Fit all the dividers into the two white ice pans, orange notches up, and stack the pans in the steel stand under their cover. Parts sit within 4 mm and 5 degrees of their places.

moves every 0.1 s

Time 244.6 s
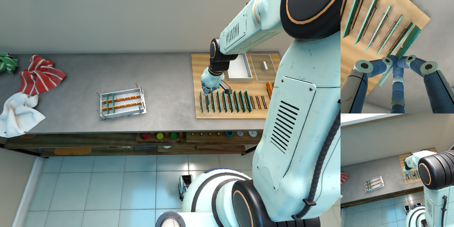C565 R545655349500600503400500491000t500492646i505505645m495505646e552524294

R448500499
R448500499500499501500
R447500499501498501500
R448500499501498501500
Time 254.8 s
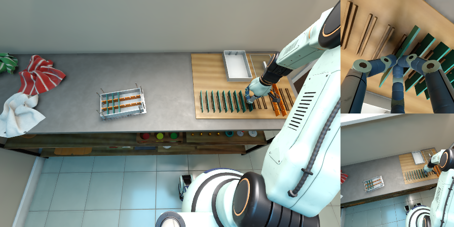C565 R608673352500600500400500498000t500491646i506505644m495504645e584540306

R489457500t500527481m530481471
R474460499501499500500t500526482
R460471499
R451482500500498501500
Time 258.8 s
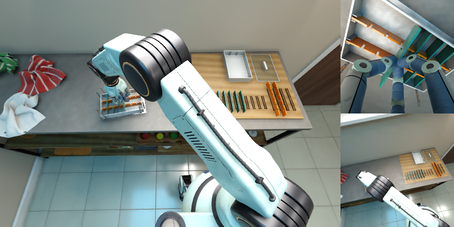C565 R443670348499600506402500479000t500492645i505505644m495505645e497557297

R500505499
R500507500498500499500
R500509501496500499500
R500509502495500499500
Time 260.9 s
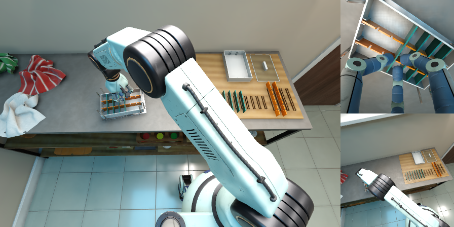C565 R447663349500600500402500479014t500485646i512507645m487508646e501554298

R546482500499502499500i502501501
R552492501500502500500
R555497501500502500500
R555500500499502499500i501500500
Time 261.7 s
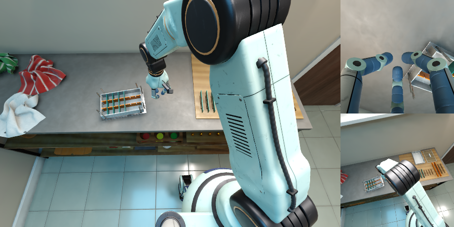C565 R493658349500600500401500485017t500483647i515508646m486509646e525534298

R554500501500502500500
R554500501500502499500
R554500501500502499500
R554500500500502499500
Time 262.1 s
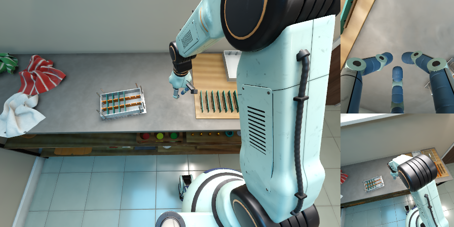C565 R515658350500600500401500488018t500483647i515508646m486509646e538529298

R554500500500502499500
R555500501500502500500
R555500501500502500500
R554500501500502499500
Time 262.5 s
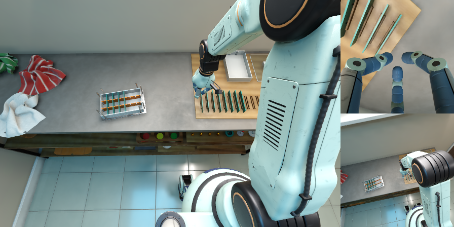C565 R542658350499600500400499491018t500483647i515508646m486509646e550527298

R553500500500502499500
R553500500500502499500
R555500501500502499500
R555500501500502499500
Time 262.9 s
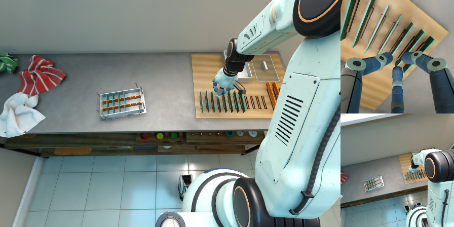C565 R566658351500600500400500494018t500483647i515508646m486509646e561527298

R554501501500502499500
R554503501500502500500
R552507501500502500500
R545518501500502499500
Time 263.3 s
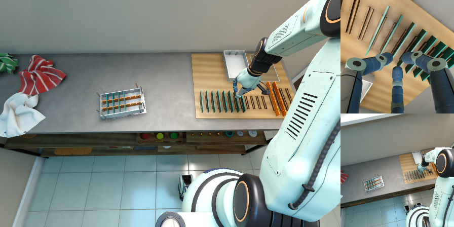C565 R587659351499600500400499497018t500483647i515508646m486509646e573530300

R535527501500502499500
R520527501
R507520500
R500510499
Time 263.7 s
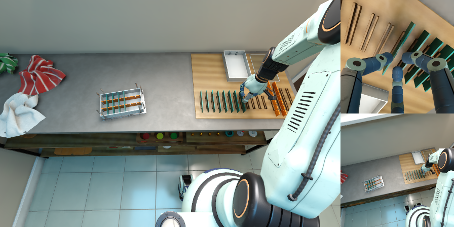C565 R600670352500600500400500499018t500483647i515508646m486509646e580537305

hold
hold
R500500501
R500501501
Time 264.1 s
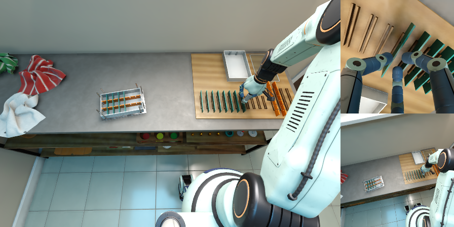C565 R600671351500600500400500499018t500483647i515508646m486509646e580538306

R500506501
R500511501501499500500
R501513500
R501512499t500505500i496498500m503497500
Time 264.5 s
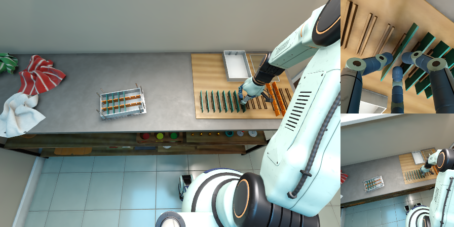C565 R600675352500600501400500498018t500483647i515508646m486509646e581540307

R500508500
Rt500505500i496498500m504498500
Rt500505500i496498500m504498500
R500500500t500505500i496498500m504498500
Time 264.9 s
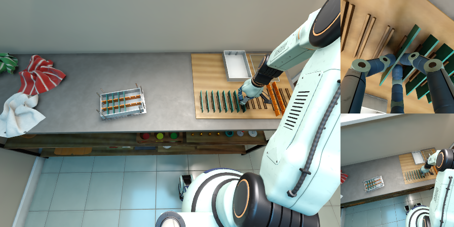C565 R600677352500600501400500498008t500489647i511506647m490506647e581541308

Rt500500499i496497500m502499500
Rt500499499i495497499m500500499
Ri495496499
R500499500t500507497i493495495m507495496
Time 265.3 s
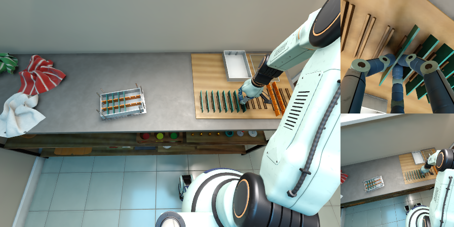C565 R600677352500600501400500498005t500488647i507505647m491506646e581542308

R500492500t500519490i481488485m521487486
R499483500t500527482i471482472m530482474
R496469500t500528480i469481469m531482471
R490458500500499500500i469482470m530482472
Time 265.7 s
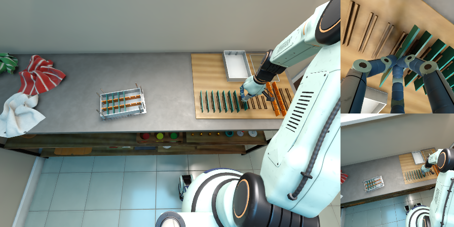C565 R600672352500600501400500498000t500491646i505504645m495504644e579536304

R476460500t500527481
R462469500500499500500i470481470
R452481500500498500500
R448491499500498501500
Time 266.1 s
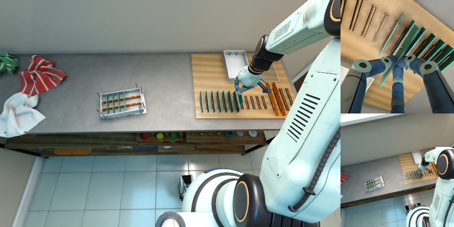C565 R587656352500600502400501496000t500491645i505504645m495504644e569526297

R447497500500498501500
R446499500501498501500
R446500499501498501500
R446500500501498500500
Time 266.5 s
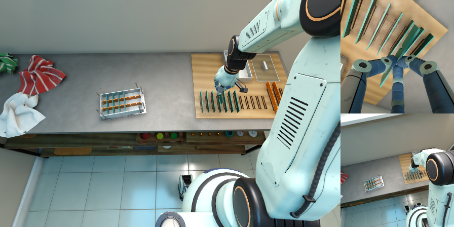C565 R560655351500600503400500493000t500491645i505504645m495504644e558524295

R446500500500498500500
R446500499500498501500
R446500500501498501500
R446500500501498501500
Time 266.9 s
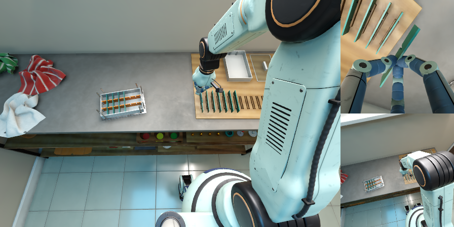C565 R536655351500600504401501490000t500491645i505504645m495504644e547525295

R447500500501498501500
R447500499501498501500
R446500499501498501500
R446500500501497501500
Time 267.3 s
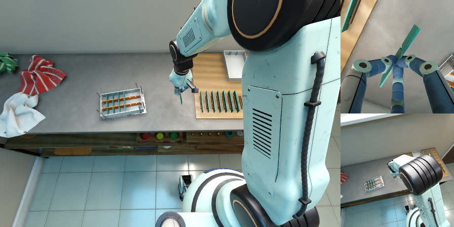C565 R512654350500600505401501487000t500491645i505504645m495504644e536527295

R446500500
R446500499501498501500
R447501500501498501500
R446500500501498501500
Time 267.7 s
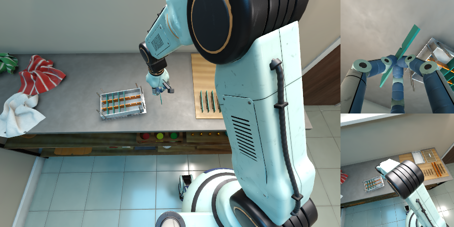C565 R488655350499600506401500484000t500491645i505504645m495504644e524532295

R445500500501498501500
R446500499501498500500
R447502499501497500500
R449506500
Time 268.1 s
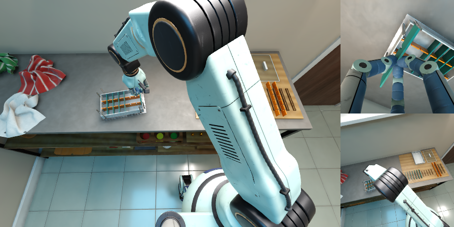C565 R464655350500600507402501480000t500491645i505504645m495504644e511540295

R459517500501499501500
R472527500501499501500
R486527500
R496520500
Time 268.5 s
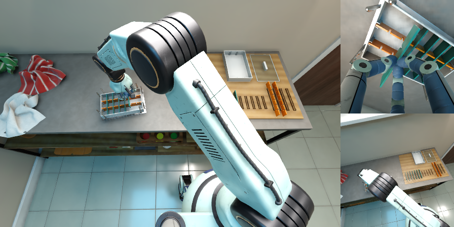C565 R451664349499600508402501479000t500491645i505504645m495504644e502551296

R500510500
R501503500
hold
hold
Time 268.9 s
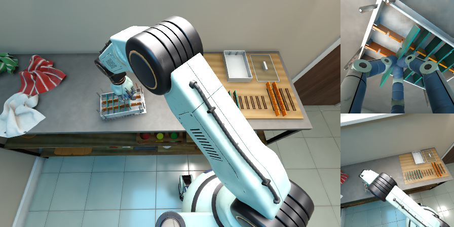C565 R451667350499600508402500479000t500491645i505504645m495504644e502552297

R500502500499501501500
R500504501499502501500
R500506501
R500507500
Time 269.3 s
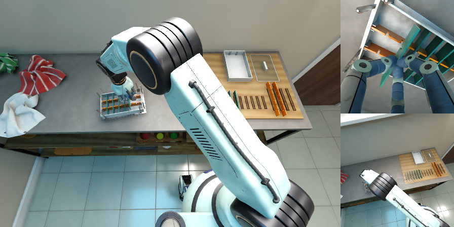C565 R450669350498600507402499481000t500491645i505504645m495504644e502553298

R500506499
R500505499
R500506500498500500500
R499508501496500499500
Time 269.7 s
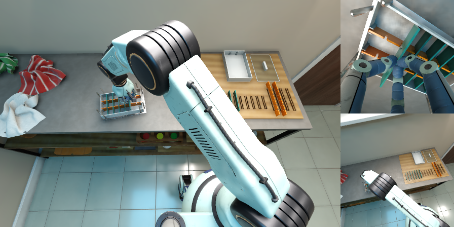C565 R451671350498600506402499481000t500491645i505504645m495504644e501555299

R499510502495500499500
R500509501496500499500
R501506500497500500500
R500502500499500500500
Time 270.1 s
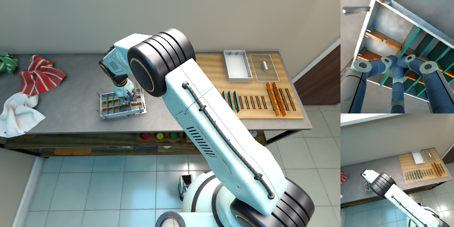C565 R450675350499600500402499481000t500491645i505504645m495504644e500560301

hold
hold
R500502500t500521487i476485479m523485480
R500504501t500507496i491494494m509495494
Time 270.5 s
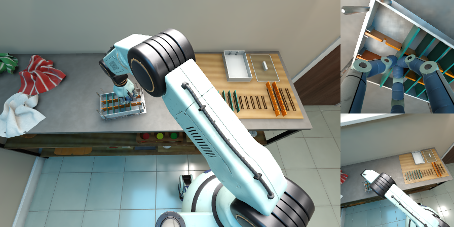C565 R450675350499600500402499481000t500491645i505504645m495504644e500560301

R500504501t500499500i501500500m499500500
Rt500497500i502501500m498501500
R500497500t500497500i503502500m497502500
R500493499t500501499i500500499m500500499
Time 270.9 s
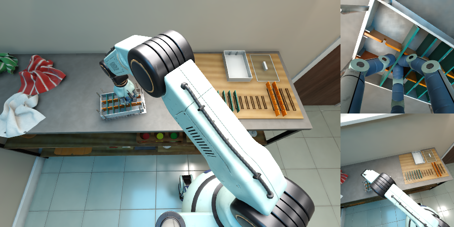C565 R450676350499600500402499481005t500487646i508506646m493506645e500561301

R500488499t500497500i505503500m496502500
R501482500i506503500m495502501
R507471501t500496501i506502501m494502502
R517464500500501500500
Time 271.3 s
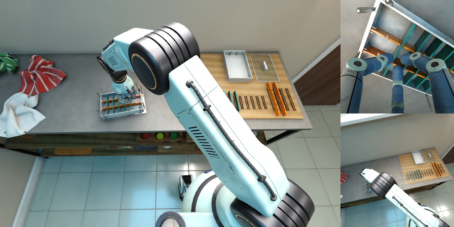C565 R451669350499600500402499481013t500485646i512508646m489508645e502555299

R532470500
R545482500499502500500t500499500
R552492500499502499500m499500500
R553497500500502499500
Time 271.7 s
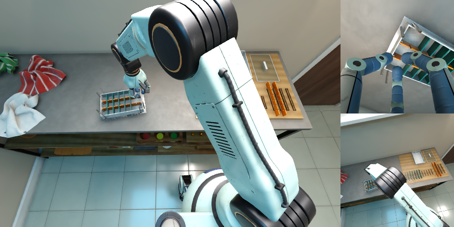C565 R470658350499600500401499483017t500483646i514508646m486508646e513541298

R554499501500502499500
R554500500499502499500
R553500500499502500500
R553500500500502500500
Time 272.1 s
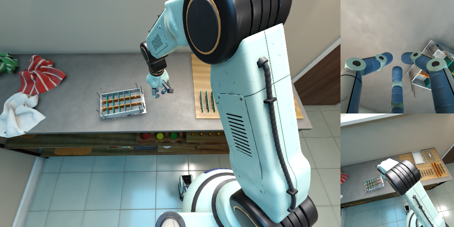C565 R494658350499600500401499486017t500483646i514508646m486508646e526534298

R554500500500502499500
R554500500500502499500
R554500501500502499500
R553500500500502499500
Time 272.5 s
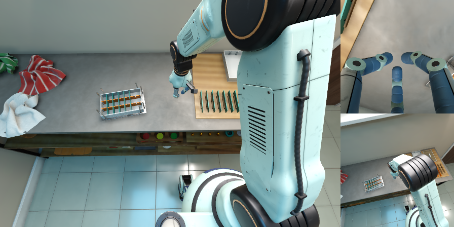C565 R518658351499600500401499489017t500483646i514508646m486508646e538529298

R553500500500502499500
R553500500500502499500
R553500500500502499500
R553500500500502499500
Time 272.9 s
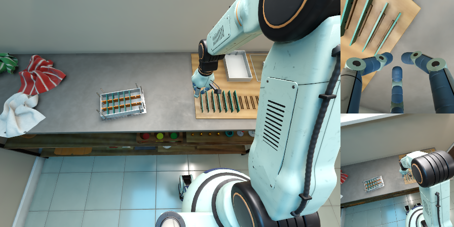C565 R541658351499600500400500492017t500483646i514508646m486508646e549527298

R553500500500502500500
R554500501500502500500
R554500501500502499500
R553501500500502499500
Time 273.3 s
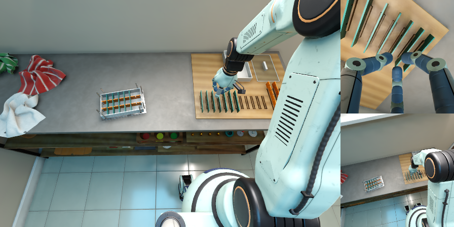C565 R563658351499600501400499495017t500483646i514508646m486508646e561527298

R552504500500502499500
R552508500499502499500
R544518501500502499500
R533528500
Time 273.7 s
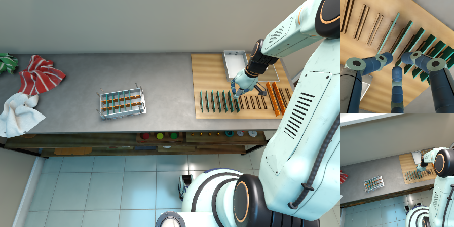C565 R587662351499600500400499498017t500483646i514508646m486508646e572531301

R518527500500501499500
R506520500
R501510500
R500503500
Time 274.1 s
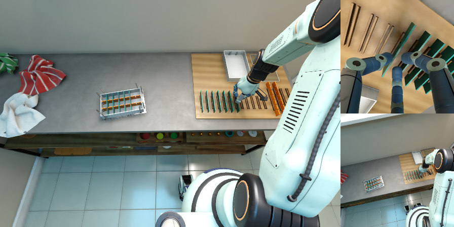C565 R592671351500600500400500499017t500483646i514508646m486508646e576537306

hold
hold
R499505500500499500500
R499511500
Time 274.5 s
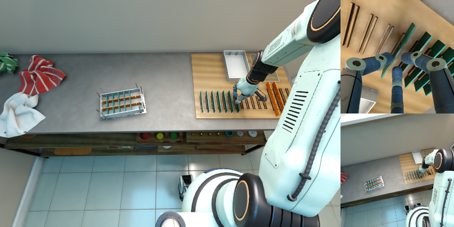C565 R592673351500600500400500498017t500483646i514508646m486508646e576537306

R500513501
R500512501t500505500i496498500m504498500
R500508500
Rt500505500i496498500m504498500
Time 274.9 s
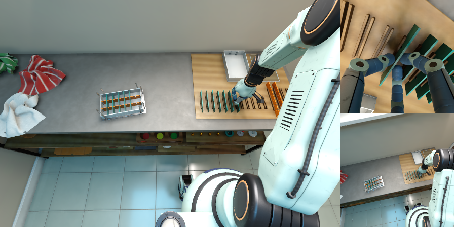C565 R592677352500600500400500498010t500487646i511506646m489507646e577541309

R500500500501500500500t500505500i496498500m504498500
Rt500505500i496498500m504498500
Rt500499500i500499500m504497500
Rm505497500
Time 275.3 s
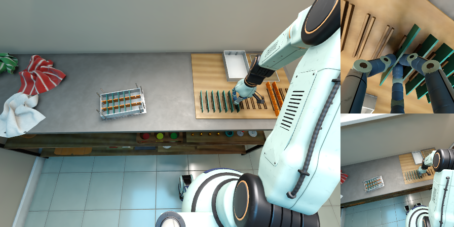C565 R592677352500600501400500498006t500488647i509506647m492505647e577540309

Rt500499499m505496499
R500499499t500513494i486492492m512492491
R500492499t500524487i474485481m523486480
R500483500t500530479i467481469m530481469
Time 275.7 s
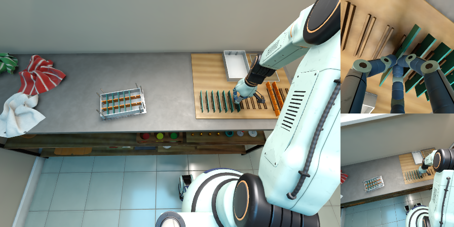C565 R592676351500600501400500498000t500491646i506504645m495504646e576539308

R497470500t500528480i469481470
R491459500500499500500m530481470
R477460500t500527481
R463469500500499500500
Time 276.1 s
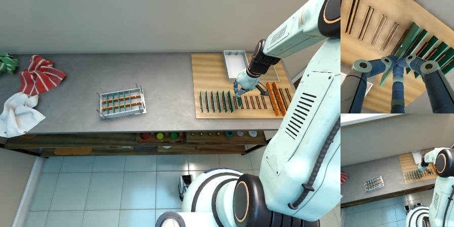C565 R585659351500600501400500497000t500492646i506504645m496504645e571529300

R453480501500498500500
R449490500500497501500
R447496501
R447499500501498501500
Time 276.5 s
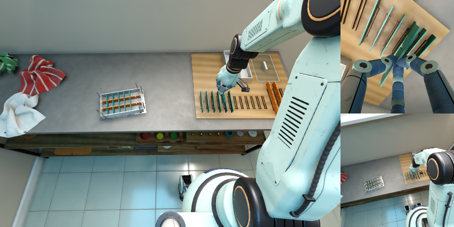C565 R565654351500600502400500494000t500492646i506504645m496504645e560525296

R447500500501497500500
R447500501
R447500501501498501500
R447500500501497501500
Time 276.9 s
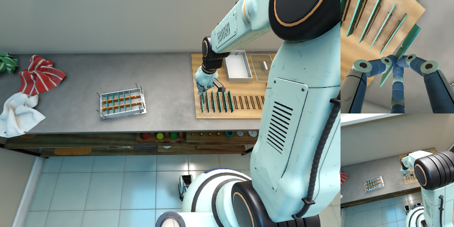C565 R542654351500600503400501491000t500492646i506504645m496504645e549524295

R447500500
R448501500501498501500
R447501500501497501500
R448500500
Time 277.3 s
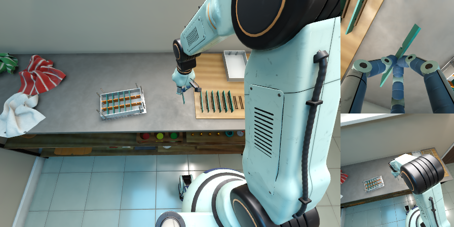C565 R515654351500600504401501487000t500492646i506504645m496504645e538527295

R447500501501498501500
R447500501501498501500
R447500500501498501500
R447500500501497501500
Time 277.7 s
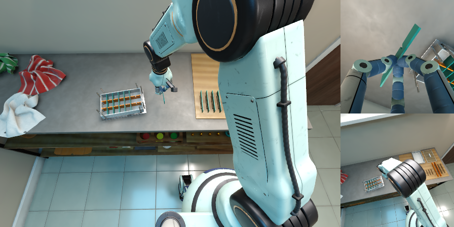C565 R491654351499600506401500484000t500492646i506504645m496504645e527531295

R447500500501497501500
R447500500501498501500
R447502500501498501500
R449506501501498501500
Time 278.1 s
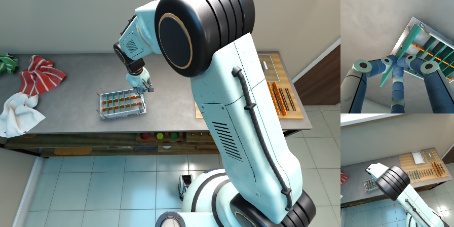C565 R467655351499600507402500480000t500492646i506504645m496504645e515538295

R461517501501498501500
R475527500
R487527500
R497520500
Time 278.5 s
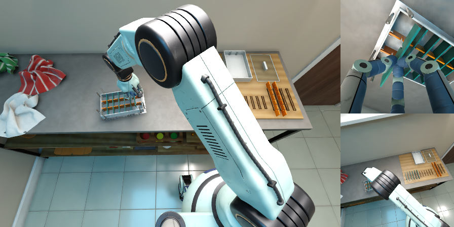C565 R458665351498600507402500479000t500492646i506504645m496504645e506548298

R501510500
hold
R500500500
hold
R500501500
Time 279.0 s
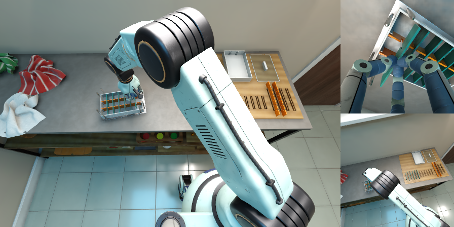C565 R458667351498600507402500479000t500492646i506504645m496504645e506549298

R500502501500501500500
R500504501500502499500
R500506500
R500507500
